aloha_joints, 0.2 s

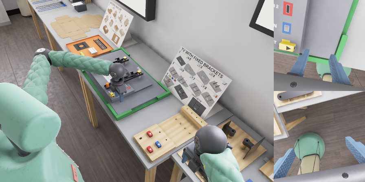R joints 103 68 -79 133 -71 103 -112, 520 -294 289, 0 0 -100, 0 -100 0, 110. L joints 71 73 -69 132 87 -96 58, 554 349 102, 0 1 -100, 0 -100 -1, 44. Torso joints 577. Camera 161 -462 1019, 39 61 -69, 84 -54 0
[1.238, 1.277, -1.211, 2.312, 1.521, -1.667, 1.015, 0.40, 1.798, 1.186, -1.386, 2.329, -1.235, 1.794, -1.952, 1.00, 0.577]

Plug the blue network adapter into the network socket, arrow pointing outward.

[1.265, 1.170, -1.236, 2.319, 1.514, -1.691, 1.124, 0.40, 1.798, 1.187, -1.385, 2.332, -1.234, 1.793, -1.951, 1.00, 0.577]
